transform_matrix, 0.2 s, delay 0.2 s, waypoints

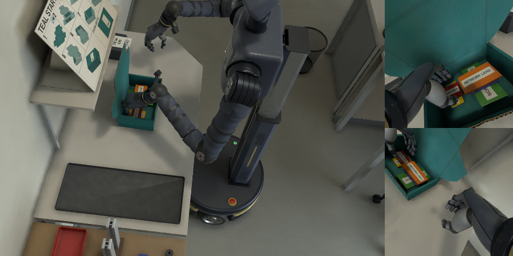R 426 -238 162, -16 -6 -99, 93 34 -17, 30, tips 15 24 124, 21 69 125, 4 69 125, -13 70 122, -27 71 109. L 477 48 72, 0 -21 -98, -100 0 0, 53, tips 15 -13 125, 21 -81 126, 4 -80 125, -13 -81 122, -27 -83 109. Base. Camera 261 1092 1531, -3 -55 -83, -99 -10 10
right matrix: -0.344 0.925 -0.162 0.426 0.939 0.339 -0.057 -0.238 0.003 -0.172 -0.985 0.162; gripper: 0.030; thumb: 0.015 0.024 0.124; index: 0.021 0.069 0.125; middle: 0.004 0.069 0.125; ring: -0.013 0.070 0.122; little: -0.027 0.071 0.109
left matrix: 0.001 -1.000 0.003 0.477 -0.978 -0.001 -0.208 0.048 0.208 -0.002 -0.978 0.072; gripper: 0.053; thumb: 0.015 -0.013 0.125; index: 0.021 -0.081 0.126; middle: 0.004 -0.080 0.125; ring: -0.013 -0.081 0.122; little: -0.027 -0.083 0.109
base: 0.000 0.000 0.000

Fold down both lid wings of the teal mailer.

right matrix: -0.344 0.925 -0.162 0.427 0.939 0.339 -0.057 -0.238 0.002 -0.171 -0.985 0.162; middle: 0.005 0.068 0.125
left matrix: 0.000 -1.000 0.000 0.477 -0.978 0.000 -0.207 0.048 0.207 0.000 -0.978 0.104; middle: 0.004 -0.081 0.125
